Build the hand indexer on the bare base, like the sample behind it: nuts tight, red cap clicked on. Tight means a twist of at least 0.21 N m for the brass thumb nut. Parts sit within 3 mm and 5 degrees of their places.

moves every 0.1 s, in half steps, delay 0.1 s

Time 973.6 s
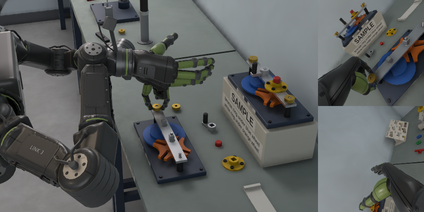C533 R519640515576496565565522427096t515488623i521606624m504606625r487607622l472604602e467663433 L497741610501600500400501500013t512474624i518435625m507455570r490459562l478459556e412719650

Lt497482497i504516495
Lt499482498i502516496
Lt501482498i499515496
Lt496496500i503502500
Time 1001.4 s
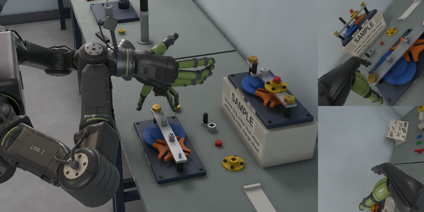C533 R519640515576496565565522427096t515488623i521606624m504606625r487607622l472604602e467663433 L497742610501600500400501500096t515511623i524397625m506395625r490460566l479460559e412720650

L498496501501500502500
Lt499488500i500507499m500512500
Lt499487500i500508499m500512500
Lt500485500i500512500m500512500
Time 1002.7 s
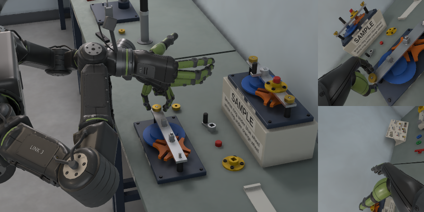C533 R519640515576496565565522427096t515488623i521606624m504606625r487607622l472604602e467663433 L497742610500600500400500500037t515479624i523427625m506427625r490460566l479461559e412719650

hold
Lr500499500
hold
hold
Ll500501500
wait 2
Lt500495500i500505500m500505500
hold
Lt500495500i500505500m500505500
Lt500496500i500505500m500505500
Lt500501500i500505500m500505500
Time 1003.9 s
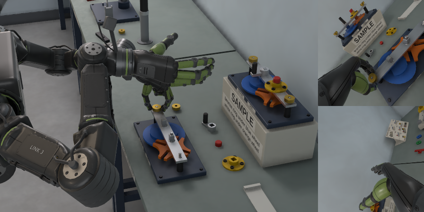C533 R519640515576496565565522427096t515488623i521606624m504606625r487607622l472604602e467663433 L497742610500600500400500500026t515475625i523433625m506433626r490460566l479461559e412719650

Lt500501500i500505500m500505500
Lt500496499i500502499m500502499
Lt501481496i499507498m500507497r500500498l500499499
L497498499t503469490i498512496m500512494r500500497l501500497
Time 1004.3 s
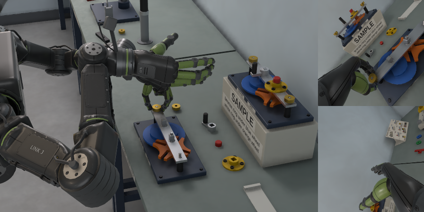C533 R519640515576496565565522427096t515488623i521606624m504606625r487607622l472604602e467663433 L497742610500600500400500500023t515474624i523436625m506435625r490460566l479461559e412719650

Lt504465486i498515495m499516493
Lr500500497l501499497
Li498517494m499517492r500500497l501500497
hold
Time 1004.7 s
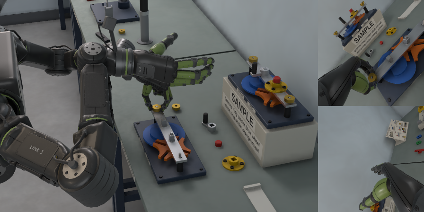C533 R518640515576496565565522427096t515488623i521606624m504606625r487607622l472604602e467663434 L497742610500600500400500500020t516472624i524436625m505436625r490460562l479460555e412719650

Lr500500497l500500498
hold
L500496500500504500500t502467486m501516493r500500497l500499498
L500496500499514498500
L500496500499524498500
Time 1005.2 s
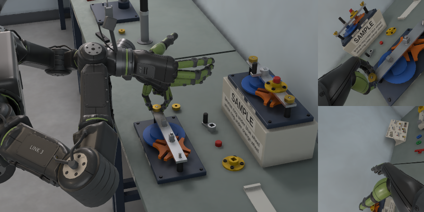C533 R519640515576496565565522427096t515488623i521606624m504606625r487607622l472604602e467663434 L497742610500600500400500501020t516472624i524436625m505437625r491460559l479460553e412719650

L499496498500528500500m499515493r499499498l500499499
L499496498500528500500
L499496498500528500500
L499496498500528500500
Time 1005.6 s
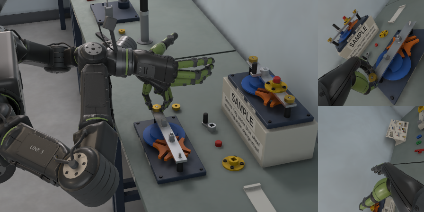C533 R519640515576496565565522427096t515488623i521606624m504606625r487607622l472604602e467663434 L497742611500600500403500522020t517472624i524436625m505437625r490459557l479459552e411717652

L499496498499528498500r500498499l500499499
L499496498499528498500
L499496498500526500500t498466486m501514494
L498496497500524500500
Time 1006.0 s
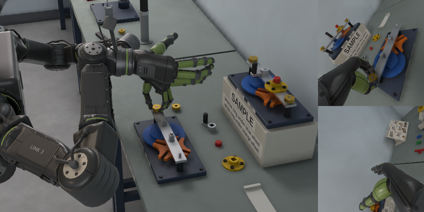C533 R519640515576496565565522427096t515488623i521606624m504606625r487607622l472604602e467663433 L497742611500600500409500542020t519472624i524436625m505438625r490457556l478458551e411715653

L498496497500524500500
L498496497500524500500
L499496498500522500500t495466486
L499496498499518498500
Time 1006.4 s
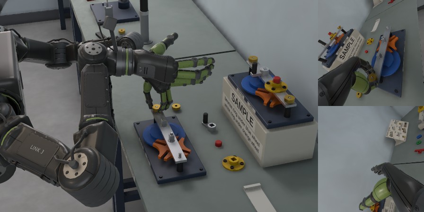C533 R519640515576496565565522427096t515488623i521606624m504606625r487607622l472604602e467663433 L497742610500600500418500557020t520472624i524437625m507437625r490457556l478458551e412714653

L500496500499512498500
L498496501500508500500
L500496500500508500500t493466486
L500498500500508500500
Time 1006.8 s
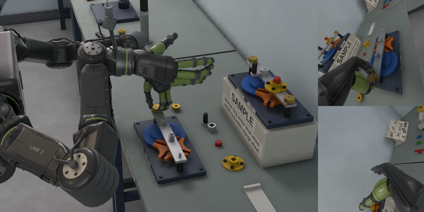C533 R519640515576496565565522427096t515488623i521606624m504606625r487607622l472604602e467663433 L497742610500600500422500563020t520472624i524437625m507437625r490457556l478458551e413714653

L498496501500506500500
L500496500502506499500
L500498500502508499500t492466486i497515495
L500496500500508500500
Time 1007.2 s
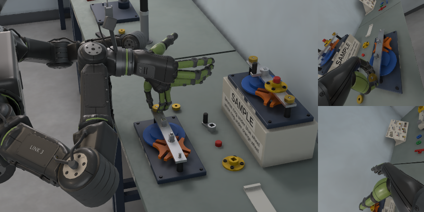C533 R519640515576496565565522427096t515488623i521606624m504606625r487607622l472604602e467663433 L497742610500600500425500567020t520473624i524437625m507437625r490457556l478458551e413714653

L500496500500508500500
L499498498500506500500
L499498498500506500500
L499498498500510500500
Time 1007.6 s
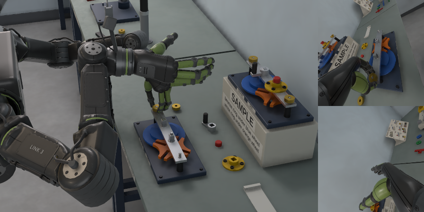C533 R519640515576496565565522427096t515488623i521606624m504606625r487607622l472604602e467663434 L497742611500600500428500570021t515473624i524436626m507437625r490457556l478458551e414714653

L499498498500514500500
L499498498500516500500
L499498498500514500500
L498498497500510500500
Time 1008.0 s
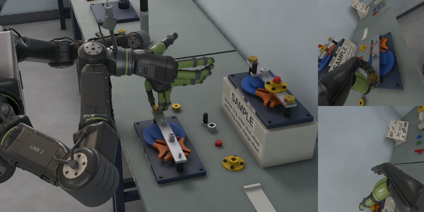C533 R519640515576496565565522427096t515488623i521606624m504606625r487607622l472604602e467663434 L497742611500600500435500576021t515472624i523436626m507437625r490457556l478458551e415713653

L498498497500508500500
L498498497500508500500
L498498497500508500500
L498498497500508500500
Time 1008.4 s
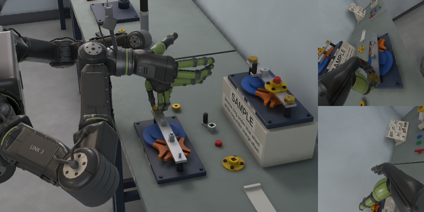C533 R519640515576496565565522427096t515488623i521606624m504606625r487607622l472604602e467663434 L497742611500600500439500579021t515472624i523436626m507437625r490457556l478458551e416713652

L498498497500508500500
L498498497500508500500
L498498497500508500500
L498498497500508500500
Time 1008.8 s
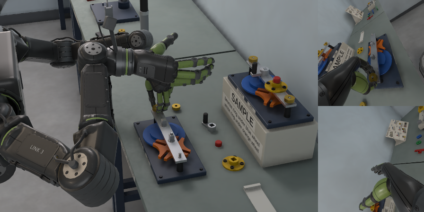C533 R519640515576496565565522427096t515488623i521606624m504606625r487607622l472604602e467663433 L497742611501600500442500581021t515472624i523436626m507437625r490457556l478458551e416713652

L498498497501508502500
L498498497501508502500t498466486i498517493m499513494
hold
hold
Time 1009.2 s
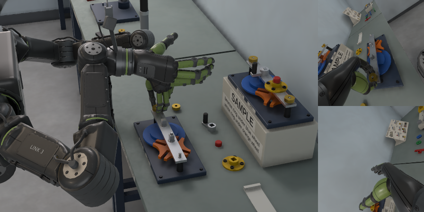C533 R519640515576496565565522427096t515488623i521606624m504606625r487607622l472604602e467663433 L497742611500600501446499584020t515472624i524436625m506438625r490457556l478458551e417712652

L498496497t497479493i498511497m500508497
L498494497t499496499i499502500m500501500
L498494497t500502500i500498500m500498500
L498492497t499504500i500496500m500496500
Lt499506500i500492500m501492500r500501501l500501501
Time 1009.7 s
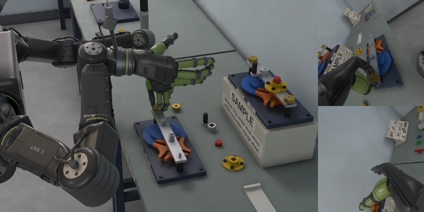C533 R519640515576496565565522427096t515488623i521606624m504606625r487607622l472604602e467663433 L497741610500600501447499584026t516476625i524434625m506435625r490457556l478458551e418712652

Lt499507499i500491500m500489500r500503503
Li500494500m500492500r500502506l501502505
Lt500502500m500496500l500501504
Lt500499500r500500503l501501506
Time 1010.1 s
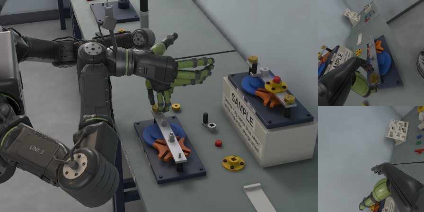C533 R519640515576496565565522427096t515488623i521606624m504606625r487607622l472604602e467663433 L497741610500600501447499585042t515483624i524426626m506425625r490460561l478460555e418712652

Lr500500502
Lr500500502l501501503
L497500502r500500502
Lr500500502l500500501
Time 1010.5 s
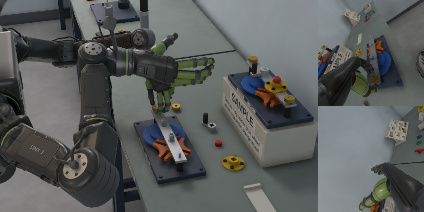C533 R519640515576496565565522427096t515488623i521606624m504606625r487607622l472604602e467663433 L497741610500600501447499585040t515481624i524426626m506425625r490460564l479461558e418712652

Lr500500502l500500501
Lr500500502
hold
L499490503500496500500t500502500i500498500m500498500
L503478508500492500500
L507474514500486500500i500498500
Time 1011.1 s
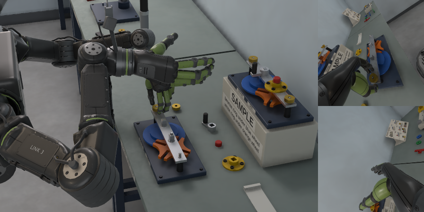C533 R519640515576496565565522427096t515488623i521606624m504606625r487607622l472604602e467663433 L497740611500600501445499583042t515482624i524425626m507424625r490460566l479461559e418711652

L510480522500480500500
L515484529499474498500
L519486531499472498500
L519486531500470500500
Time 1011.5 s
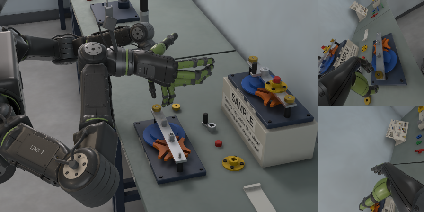C533 R519640515576496565565522427096t515488623i521606624m504606625r487607622l472604602e467663433 L500736615500600500434500575044t515483624i524423626m507423625r490460566l479461559e417710653

L517486532500470500500
L512488525502478499500
L505494511502490499500
hold
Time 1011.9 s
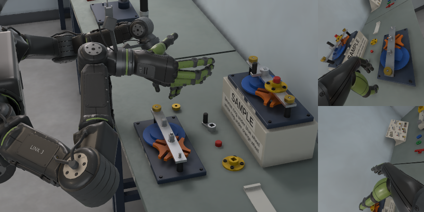C533 R519640515576496565565522427096t515488623i521606624m504606625r487607622l472604602e467663433 L504734622500600500420500559044t515483624i524423626m507423625r490460566l479461559e417709654

L497498499
L497498499500500500500
Lt500501500i500498500
Lt500507501i498491501m499510495
Lt500517501i495481501m498523480
Lt500524500i495477499m499530462
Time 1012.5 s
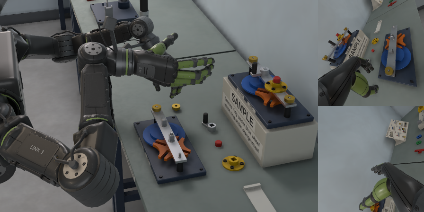C533 R519640515576496565565522427096t515488623i521606624m504606625r487607622l472604602e467663433 L504734622500600500419500559048t515487625i523418626m506429622r490460566l479461559e417709654

Lt500521498i494481497m501522458
Lt500514498m501510470
Li497495498
Lm500500495
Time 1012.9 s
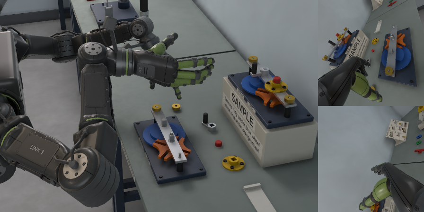C533 R519640515576496565565522427096t515488623i521606624m504606625r487607622l472604602e467663433 L504734622500600500419500559068t515509624i517396624m506456579r490460566l479461559e417709654

hold
hold
L507516514500488500500t500496501i499504501
L518534529500474500500t500483502i499519502
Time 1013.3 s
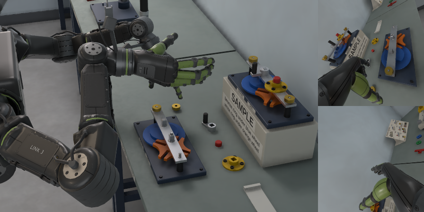C533 R519640515576496565565522427096t515488623i521606624m504606625r487607622l472604602e467663433 L505735623500600500417500556071t515511623i515395624m506456574r490460566l479461559e417709654

L520544537500468500500i500518502
L522546539500466500500t500487500i500514500
L519546535502466499500t500490500i500511500
L516540530502470499500t500488500i500511500e497510495
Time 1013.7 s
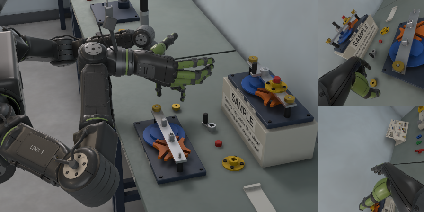C533 R519640515576496565565522427096t515488623i521606624m504606625r487607622l472604602e467663433 L510744631499600500407499537045t515495625i515414625m506456574r490460566l479461559e416712653

L510524518502482499500t500494500i500506500e499504498
Lt500496500i500504500
Lt500498500
L497496499
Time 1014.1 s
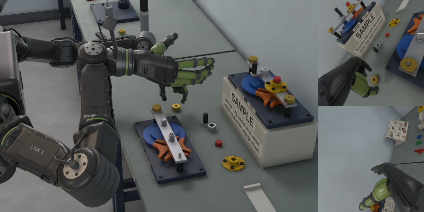C533 R519640515576496565565522427096t515488623i521606624m504606625r487607622l472604602e467663433 L512749634500600501403500526032t515486625i515422625m506456574r490460566l479461559e415713653

Lt500499500i500502500
Lt501493499i501509499m500500499r500500499l500500499
L502508503t501496500i501504500m501500500r500499500l501500500
L508524512497498499500t500499500i500498500r500500501l501500500
L509536513m500500501r500500501l500500501
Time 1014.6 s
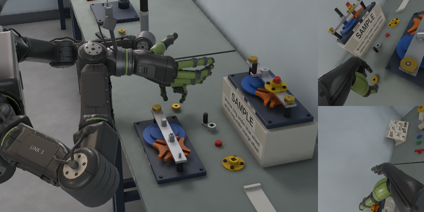C533 R519640515576496565565522427096t515488623i521606624m504606625r487607622l472604602e467663433 L512751635500600501403500526023t515481624i516428625m506456574r490460566l479461559e416714652

L507538507
L502528503
L498512501
hold
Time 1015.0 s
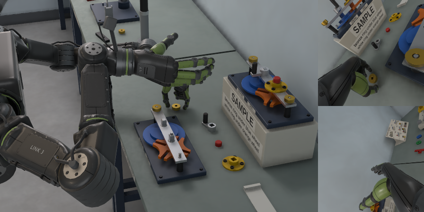C533 R519640515576496565565522427096t515488623i521606624m504606625r487607622l472604602e467663433 L514758636500600500403500525028t515483625i515423625m506457574r490460566l479461560e416715651

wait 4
L499496498
hold
hold
hold
Lt500494500i500505500
hold
